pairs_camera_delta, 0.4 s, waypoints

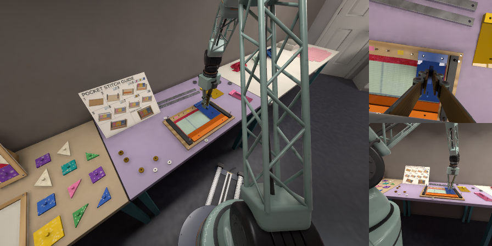R 157 -137 1004, 0 68 73, 79 -45 42, 13. Base. Head -13 48. Camera 705, 0 -67 -74

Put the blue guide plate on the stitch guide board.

position x=+0 y=+2 z=+2 rotation rx=+0.1 ry=+0.0 rz=+0.0 grip=-13
